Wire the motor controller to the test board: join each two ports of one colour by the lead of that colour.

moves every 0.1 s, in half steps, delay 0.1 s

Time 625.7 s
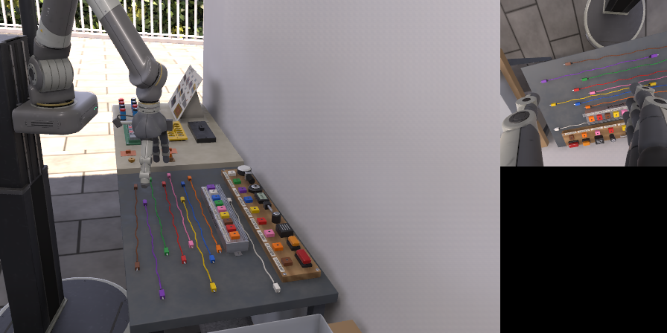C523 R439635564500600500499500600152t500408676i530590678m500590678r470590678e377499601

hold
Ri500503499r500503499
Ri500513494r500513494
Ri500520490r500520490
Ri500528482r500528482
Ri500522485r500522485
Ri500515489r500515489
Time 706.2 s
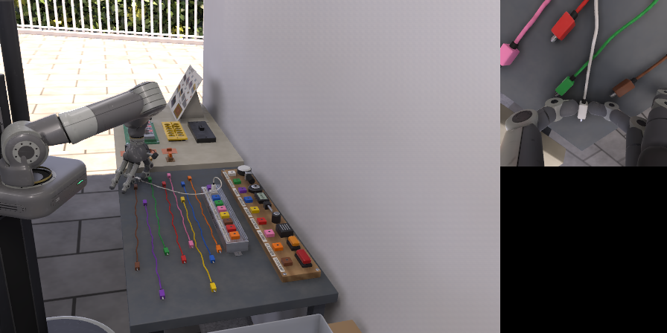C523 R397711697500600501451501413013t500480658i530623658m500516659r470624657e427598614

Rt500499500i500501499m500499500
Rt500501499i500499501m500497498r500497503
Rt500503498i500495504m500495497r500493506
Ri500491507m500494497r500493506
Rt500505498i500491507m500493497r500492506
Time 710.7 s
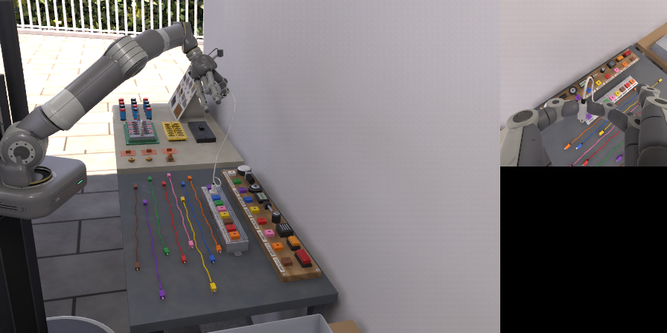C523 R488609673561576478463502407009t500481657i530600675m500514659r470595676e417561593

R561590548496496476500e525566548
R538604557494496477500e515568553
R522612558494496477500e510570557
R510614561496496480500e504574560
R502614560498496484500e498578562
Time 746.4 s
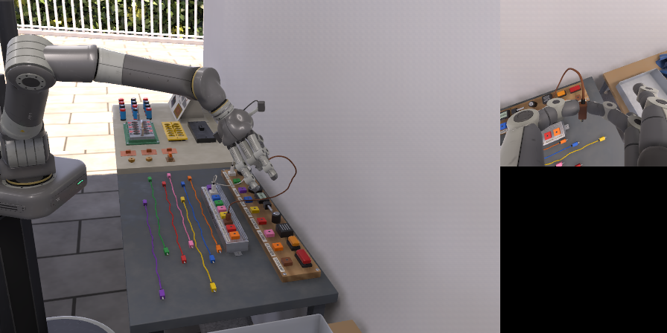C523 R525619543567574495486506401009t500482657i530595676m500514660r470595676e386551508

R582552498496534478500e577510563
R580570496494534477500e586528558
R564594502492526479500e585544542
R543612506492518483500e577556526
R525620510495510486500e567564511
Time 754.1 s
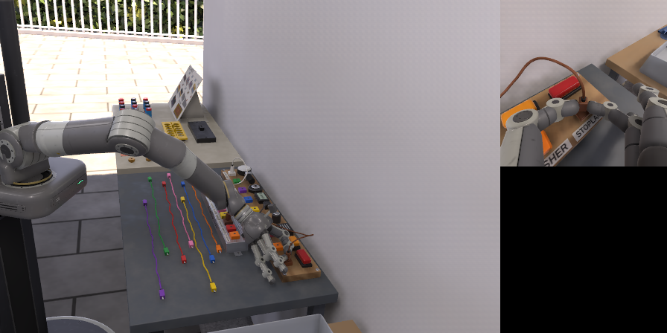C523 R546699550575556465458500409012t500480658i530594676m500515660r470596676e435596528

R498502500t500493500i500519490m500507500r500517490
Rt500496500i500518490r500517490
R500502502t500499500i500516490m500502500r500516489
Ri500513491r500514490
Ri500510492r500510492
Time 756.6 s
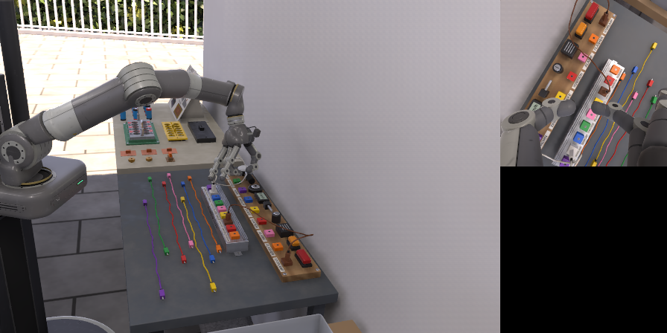C523 R507661621518594472426494433024t500475657i530625657m500522660r470624657e433574567

R433512597524528524500e513530527
R433516595524528520500e523546510
R433518595522528516500e525552506
R435520595515528511500e518546518
R433522597509526505500e506526542
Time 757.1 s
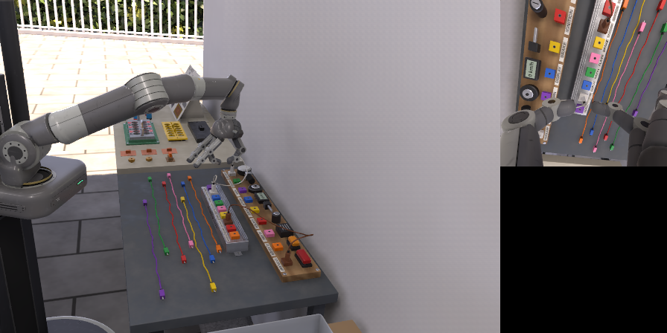C523 R487664649494599492412491454024t500475657i530625657m500522660r470624657e436583574

R432526599504526504500e497516555
R431532597502526502500e498526559
R435538595500524500500e494530561
R437542593500524500500e489526567
R437548591502520500500e483522568
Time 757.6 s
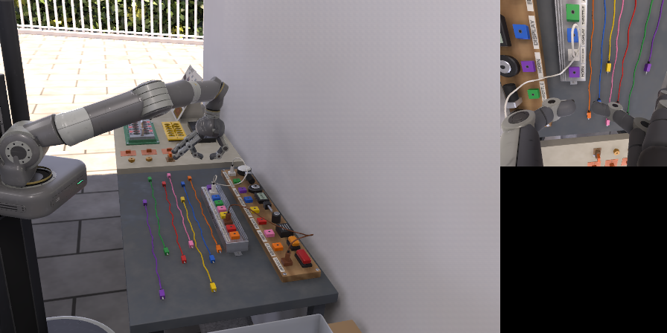C523 R469673677490599497403489477024t500475657i530625657m500522660r470624657e436591589

R439556589502516500500e481532568
R446560580502510498500e482538566
R454562567
R469558547
R481550530502500500500
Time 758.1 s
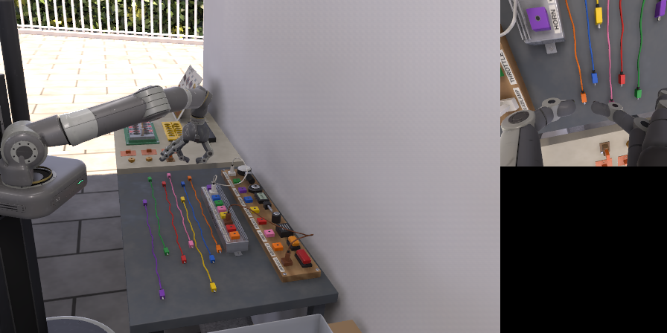C523 R453688700490599498401490490024t500475657i530625657m500522660r470624657e431600608

R489540515
R495532507
R498522502
hold
R500500500
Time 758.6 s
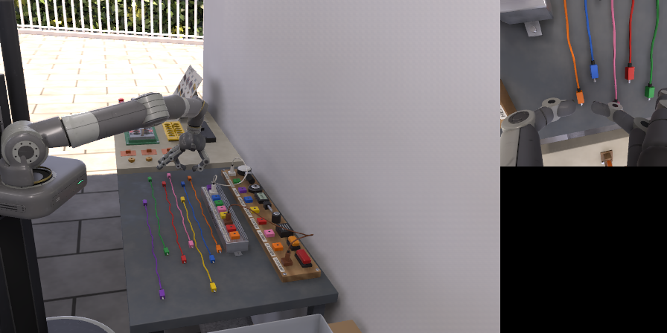C523 R450699705490599499401490490024t500475657i530625657m500522660r470624657e429606613

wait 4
R500500498
hold
hold
hold
R500506498500492500500
R500514498500484500500
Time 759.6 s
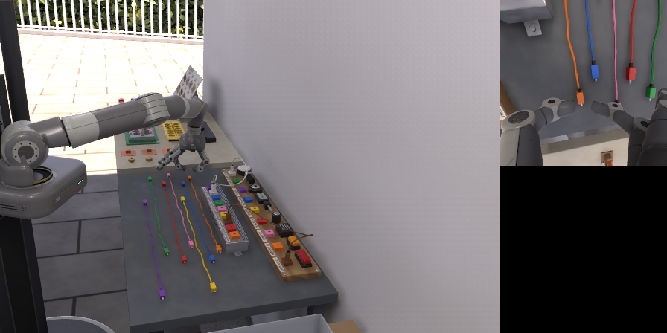C523 R450699705490599499401490490024t500475657i530625657m500522660r470624657e430606613

R500520500500474500500
R502524500500466500500
R502524500500464500500
R500524500500468500500
R500522500500480500500
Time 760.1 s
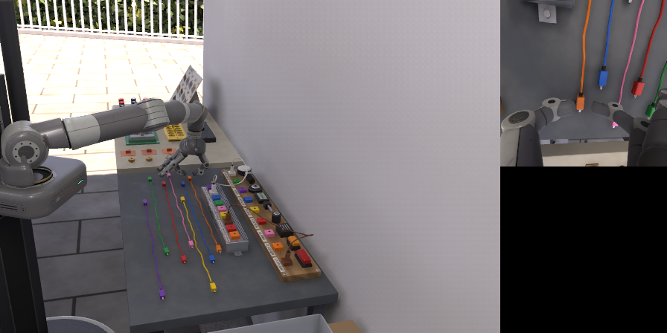C523 R450705704490599496407490464024t500475657i530625657m500522660r470624657e429612615

R500524498500490500500
R500522500
R498518502
R498510500
Rt500500501
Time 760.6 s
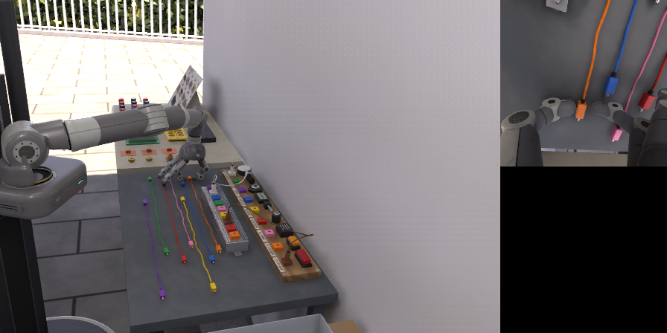C523 R450711705491599495411490455024t500475657i530625657m500522660r470624657e429616616

hold
hold
Rt500504501m500495500
R498504500
Rm500495500
Rt500503501m500495500
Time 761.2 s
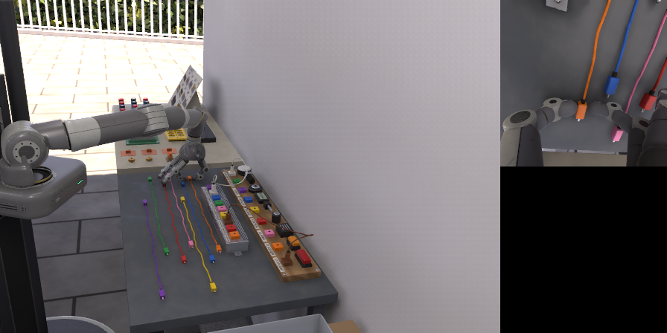C523 R450711705491600496411490455018t500478657i530625657m500519660r470624657e429616616

Rm500495500
Rt500502501m500495500
Rt500499500m500499499
Rt500500499i500497502m500497497r500497503
Rt500502498i500493506m500494496r500493506
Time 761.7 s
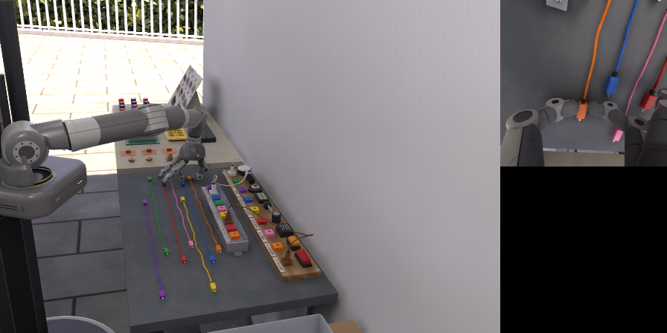C523 R450711705491599496411490455012t500480657i530624657m500515660r470624657e429616616

Rt500503499i500493506
Rt500504499i500492506m500493497r500492506
Ri500492506m500494498r500492506
Ri500492506r500492506
Rt500504499i500492505r500492505
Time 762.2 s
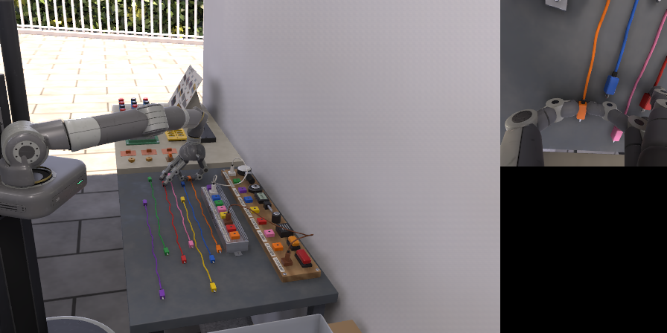C523 R450711705491599495411490455010t500481656i530616664m500514659r470614666e429616617

R500500500i500492505m500493497r500492505
R500494500i500492505r500492505
R500486500i500492505m500492497r500492505
R500480500i500492505r500493504
R500474500i500492505
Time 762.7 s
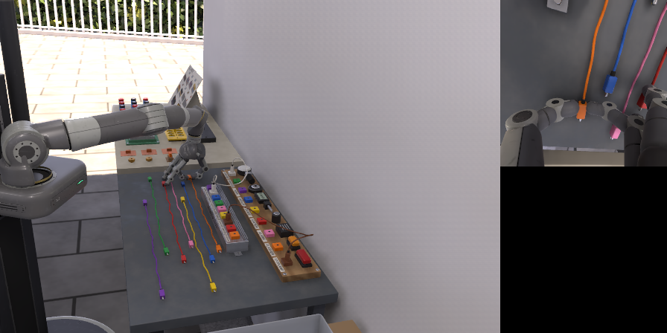C523 R450709705491599495411489455009t500481657i530606670m500514660r470602673e429615616

R500464500i500492504e503486492
R500462500
R500470498i500496502r500498501
R500482498i500497501
R500492498
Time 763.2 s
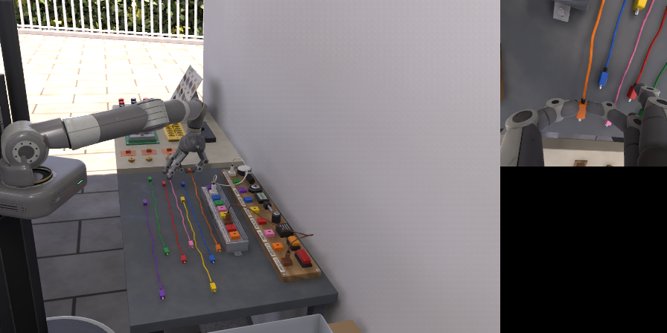C523 R450701705491599496411490455009t500481657i530597675m500513660r470598675e429611615

hold
hold
R502482496
R503462490
R509442471
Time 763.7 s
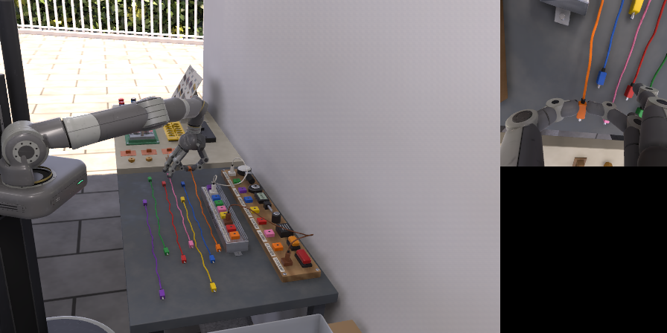C523 R450697704491599495411490455009t500481657i530595676m500513660r470597676e429610614

R513428452
R521418434500498500500
R524414421498494500500e518442424
R526414415498492502500
R527416411496492500500
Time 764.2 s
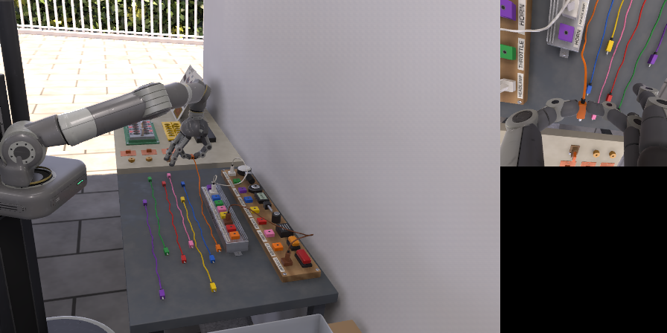C523 R455676688492600496412491453009t500481657i530595676m500513660r470597676e434595599

R527418409492494497500
R527420409489492495500e492442440
R529422409485492491500e485444449
R531424406481492488500e476440458
R529422407479492486500e470438463
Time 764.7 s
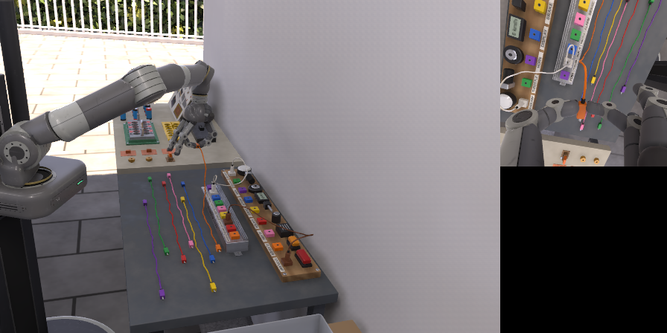C523 R463654662499599487415492447009t500481657i530595676m500513660r470597676e433577580

R529422407479492486500e468440463
R529422407479492486500e464444463
R529422407478492484500e462446464
R527420409478492484500e460448462
R527420409480492484500e458450462
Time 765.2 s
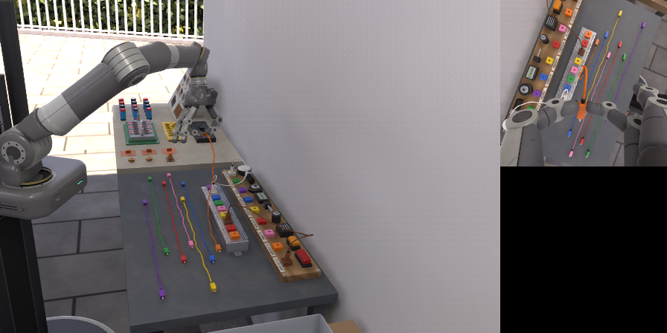C523 R471632636515594469419494442009t500481657i530595676m500513660r470597676e424561568

R527420409480492484500e454452460
R527420409480492482500e454456460
R525420409480492482500e454460458
R523420407480492482500e451462457
R519422406482494484500e449466455
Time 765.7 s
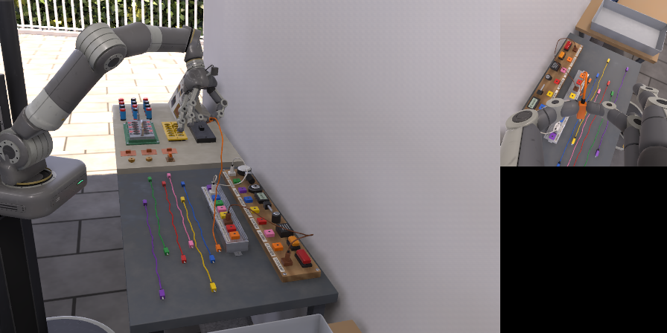C523 R479610610533584456423497436009t500481657i530595676m500513660r470597676e411548555

R517424406482496484500e447470453
R513424404482496482500e445474451
R508428403482496482500e445478449
R500434401482500482500e444482447
R494440402482502482500e448488443
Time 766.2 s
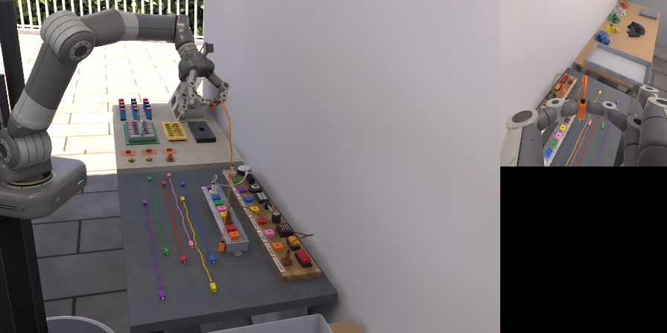C523 R483589583548569446426499433009t500481657i530595676m500513660r470597676e396541540

R484448403484500485500e455502432
R476458402489500489500e456510424
R468470399491502493500e452514422
R460482400e448522419
R452506404498502498500e447532415
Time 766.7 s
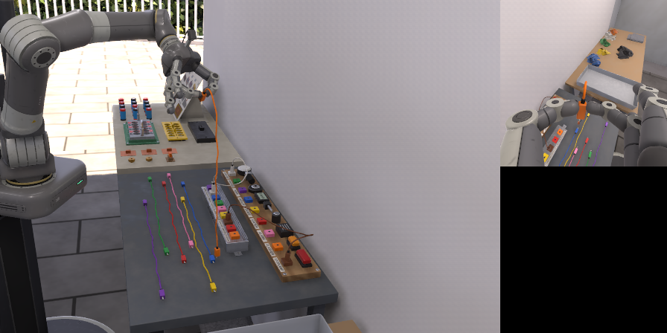C523 R476576555556557439426500432009t500481657i530595676m500513660r470597676e382542519

R449540409e449542415
R459576432e467542431
R483604470e498530462
R506620503e531518493
R522622524e554508515
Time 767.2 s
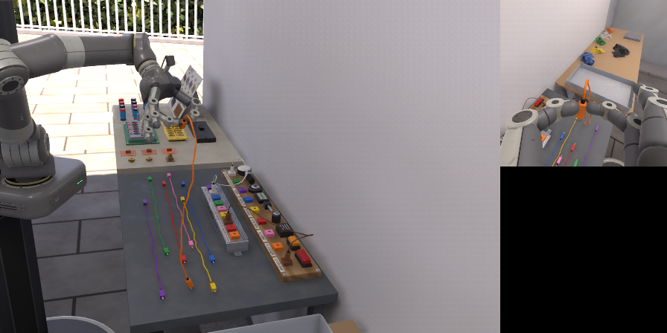C523 R467594538556556439426501433009t500481657i530595676m500513660r470597676e372553499

R532618535e569506529
R536614543e582510538
R541610546e591518541
R543608550e597528545
R545606552e599540546
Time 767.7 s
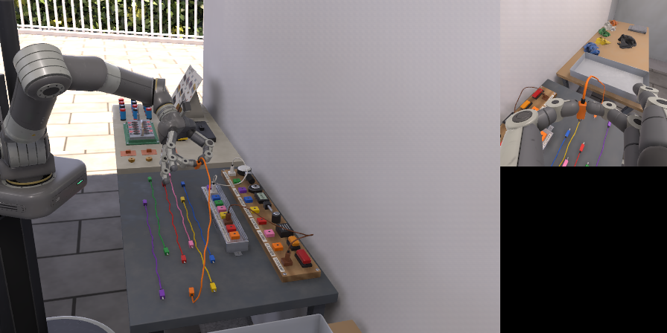C523 R477626548555555438425500434009t500481657i530595676m500513660r470597676e392555507

R550604553e599554546
R554602555e597564547
R556600555e591572547
R558600553e583580548
R558602553e577588547
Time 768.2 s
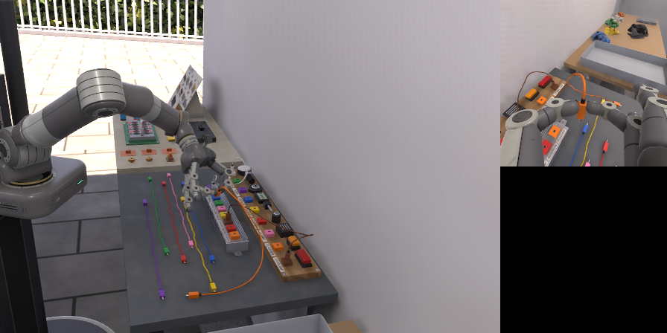C523 R491655562555556438425500434009t500481657i530595676m500513660r470597676e419570522

R555600549e567590544
R548596541e554586539
R537586530e541578528
R526570519e528564519
R517554510e517548510
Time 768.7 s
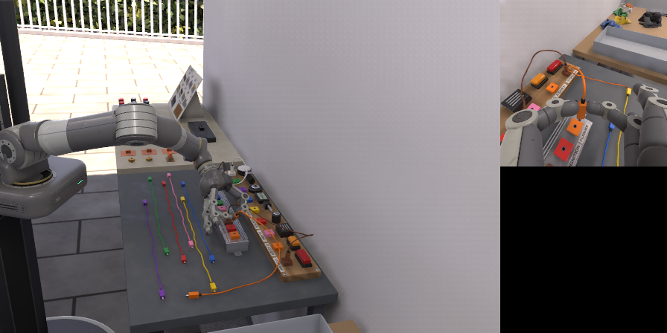C523 R504680573555556438425499434009t500481657i530595676m500513660r470597676e436593534

R508540501e508530501
R504524500e504518500
R502510500e502510498
Re500502496
hold
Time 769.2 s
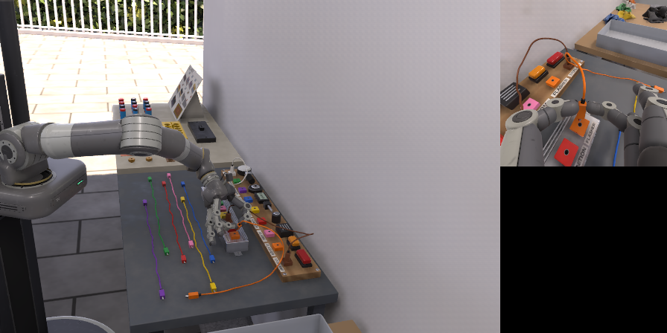C523 R506688574555556438426500433009t500481657i530595676m500513660r470597676e439600536

hold
R498510502
R496518504t500504499m500494497r500499500
R498520504
R498520502i500501500
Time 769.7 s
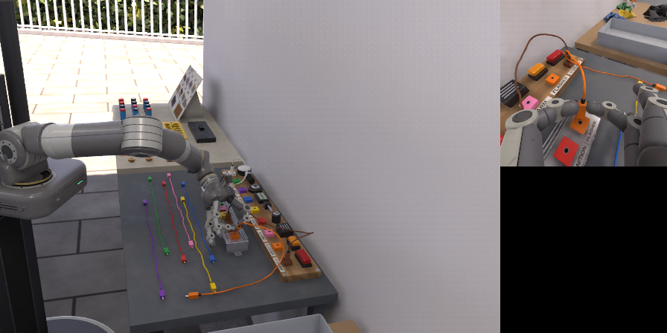C523 R506691574555556438426500433009t500481657i530595676m500513660r470596676e440601536

R496514500t500503499i500503499m500495498r500501499e504516502
R496508502i500504498r500503498
R495506509i500504498r500504498
R493502511i500504498r500504498
R491500513i500504498r500504498
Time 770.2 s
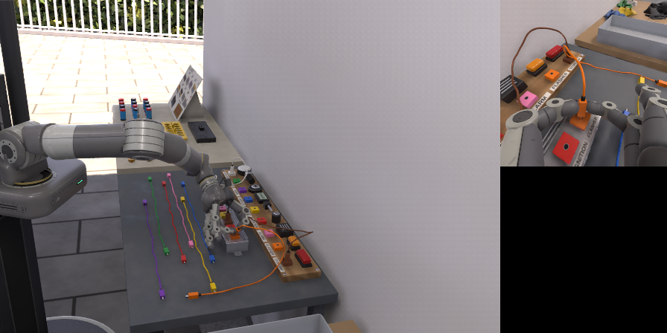C523 R505693576555556438426500433010t500481658i530599674m500514660r470599674e440604537

R489500515i500504498r500503498
R489502515r500503498
R491504511
R496504504i500502499m500495498r500502499
R502504498
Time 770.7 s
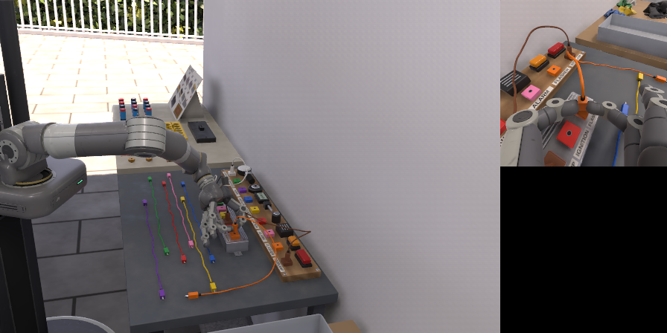C523 R503694579555556438425500433010t500481658i530603672m500514660r470603672e441603541

hold
hold
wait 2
R500502498t500508496i500503498m500487493r500503498
Rt500515492m500476485r500503499
R500504498t500522486i500499500m500467474r500499501
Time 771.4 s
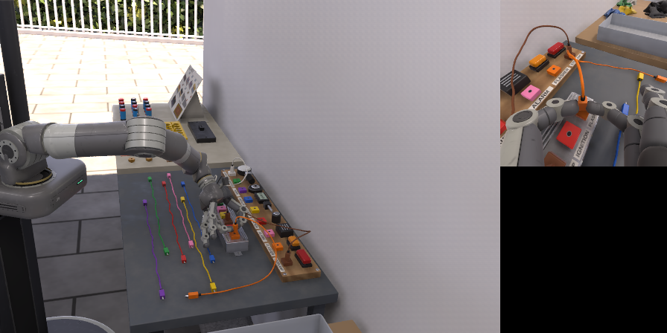C523 R503694579555556439425500433009t500481657i530605671m500513660r470605671e441603540

R500506498t500522486i500494503m500467474r500494504
R498508500t500522486i500492504r500493504
R498512500i500493504r500494503
R498518500i500494503r500495502e502514498
R500522500e504522502
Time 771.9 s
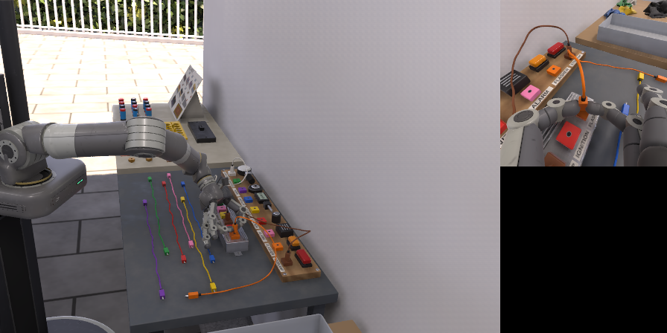C523 R503694579555556439425501433007t500482657i530599674m500513660r470600674e441603541

R500524500i500497501m500466474r500496502
R500526500
hold
R504518498
hold
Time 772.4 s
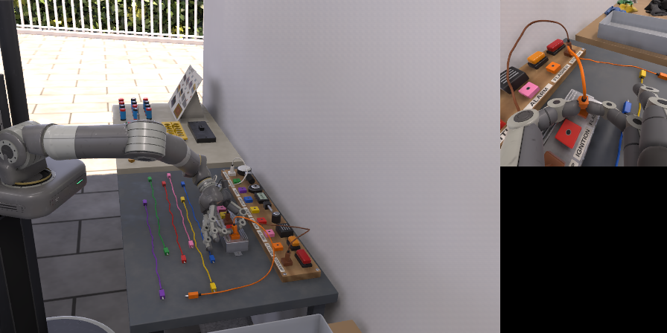C523 R503697579555557439425501433007t500483657i530595676m500513660r470595676e442606540

hold
hold
hold
R502510498
R500506500
R498500500
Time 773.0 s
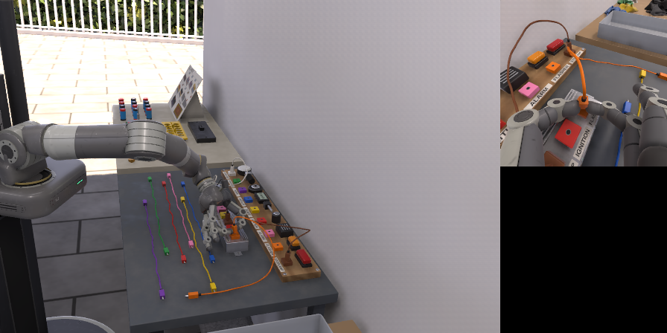C523 R503697579555557439426501433007t500483657i530595676m500513660r470595676e442606540

R498496502
hold
hold
Rt500522486m500466474
Rt500516490i500508497m500475482r500508496
Rt500503497i500520489m500493494r500517491
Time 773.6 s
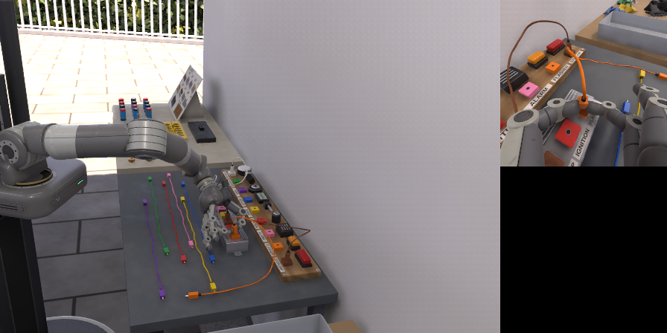C523 R503696579555557439425500433007t500483657i530595676m500513660r470595676e442605541

Rt500494501i500523486m500508499r500521488
R498498502t500492502i500519488m500510500r500518488
Rt500492501i500514489m500511500r500512491
Rt500494501m500506501
Rt500496500m500501500r500505496
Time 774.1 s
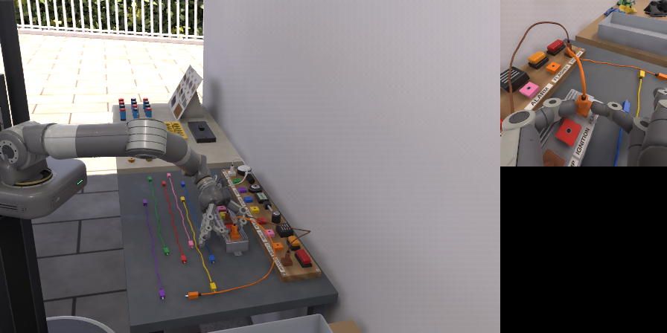C523 R503696579555556438425500433024t500475658i530622659m500523660r470619662e442604541

Rt500497500r500505495
Rm500499500
R498498500t500499500r500504496
R493488507t500501500
R484476518e499484512
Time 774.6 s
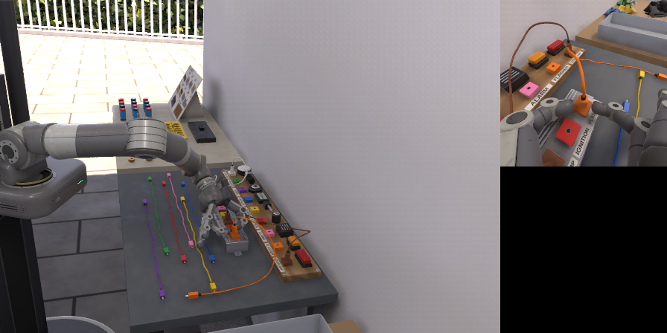C523 R502696579555556438425500433027t500472658i530624657m500523660r470621661e441604541

R475460527e495468515
R468444525502500502500t500502500r500505496e489450507
R465430510513496511500e476446460
R469426487522490522500
R478438462525482528500r500501499e441454377
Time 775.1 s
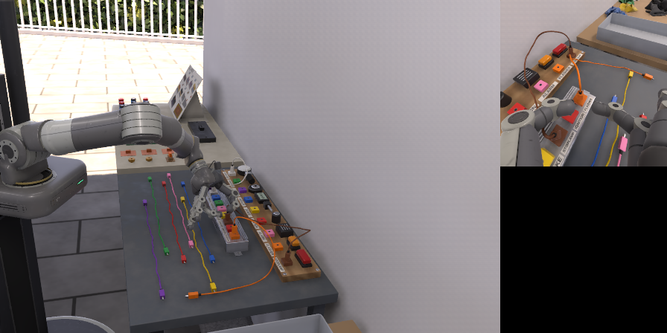C523 R494681584554563444428501431025t500474658i530625657m500523660r470625657e438594540

R487454449525476530500e429462374
R490462443525472530500e417468376
R489472435523468532500e412480382
R489480429521466532500e416516384
R488490425522464536500e427554393
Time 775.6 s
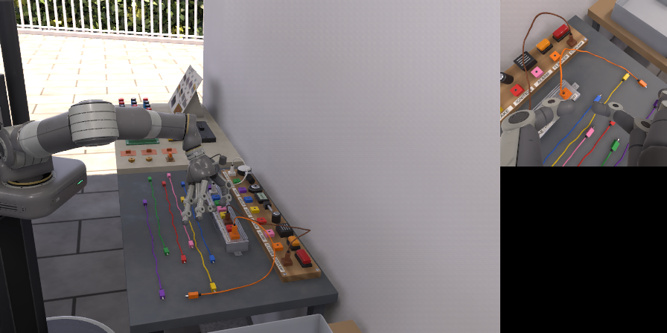C523 R490671570542587473448499415025t500475658i530625657m500523660r470625656e419584507

R490498419520464540500e437566410
R489506413516462543500e453566434
R489512413513460545500e474554460
R487522407508456539500e481550472
R484532397503450528500e475552470
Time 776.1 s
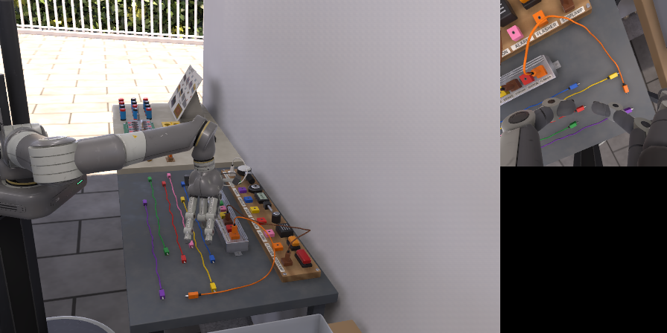C523 R486672547510599498483500401025t500475658i530625657m500523660r470625656e404600485

R483540393499448514500e462562464
R484548399498450504500e458572464
R485558413498458502500e457574468
R489566429498470500500e468570477
R493566450498484500500e477560488
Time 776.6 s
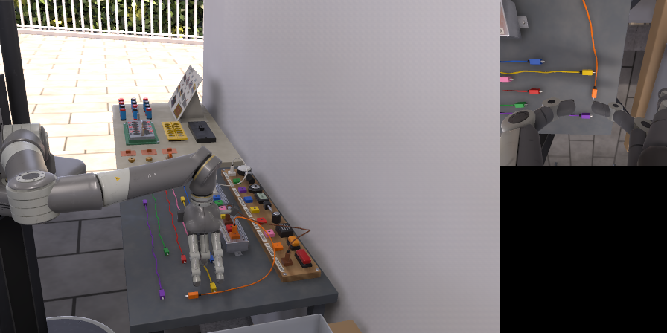C523 R481685520500600501528501404025t500475658i530625657m500523660r470625656e393618476

R495560468e483550494
R496546482
R497536494
R500522498
R500508498
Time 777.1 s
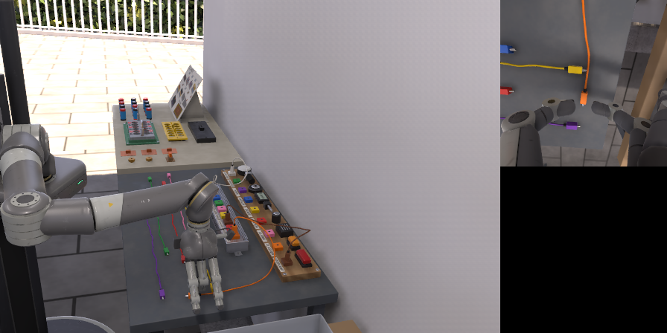C523 R480699514500600501532501405025t500475658i530625657m500523660r470625656e389631474

hold
hold
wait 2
R500500502
R502500502
R502500502
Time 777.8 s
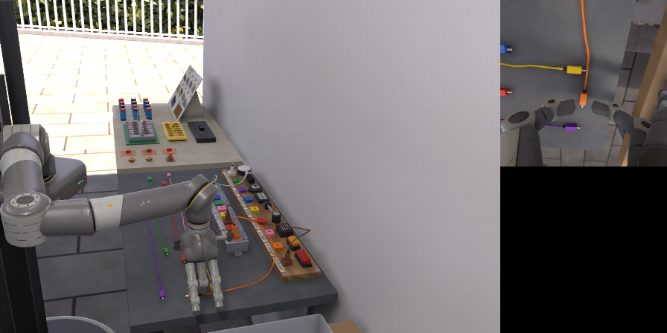C523 R480699514500600500532500405025t500475658i530625657m500523660r470625656e389631474

hold
hold
R498512498500504500500
R498524496500508498500e496520500
R498534496500512498500e494526501
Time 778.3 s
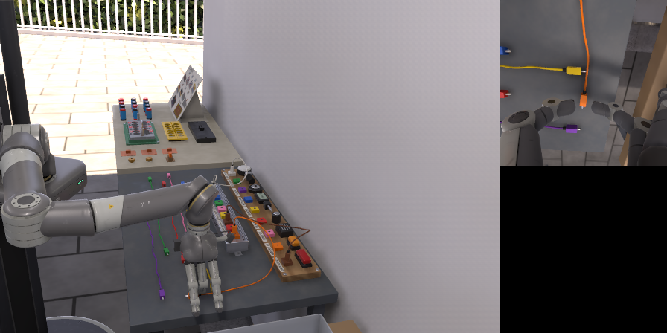C523 R480701514500600500530500405025t500475658i530625657m500523660r470625656e389632474

R498538498500514500500e498522502
R500532498e498520502
R500524500e498518502
R498520500e498516502
R500516500
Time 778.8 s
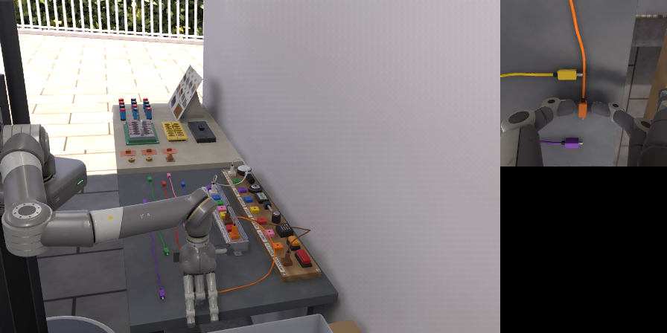C523 R479710513500600500523500403025t500475658i530625657m500523660r470625656e388638475

R500510500
hold
hold
R500504500500502500500t500504501m500496501
hold
Rt500504500m500496500
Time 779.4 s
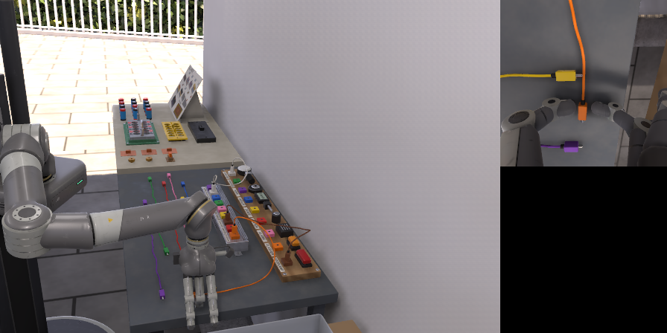C523 R479711513500600500523500403023t500475657i530625657m500522660r470625656e388639475

Rt500504500m500495500
Rm500495500
hold
Rt500503501m500496501
Rt500499500m500499500r500499501
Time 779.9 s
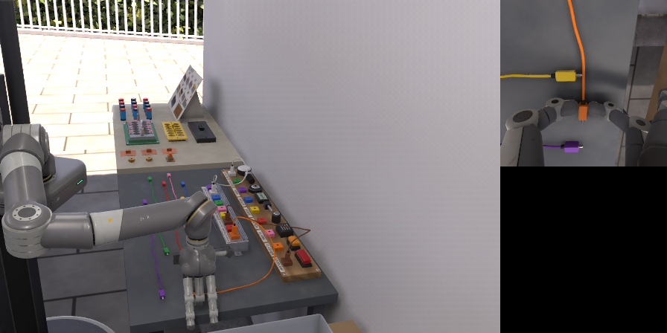C523 R479711513500600500522500403012t500480658i530625657m500515660r470625656e388639475

Rt500501499i500496503m500497498r500496503
Rt500502498i500493506m500494497r500493506
Rt500503498i500493506m500494497r500493506
Rt500504499i500492506m500493498r500492506
Ri500492506r500492506
Ri500492506m500494498r500492506
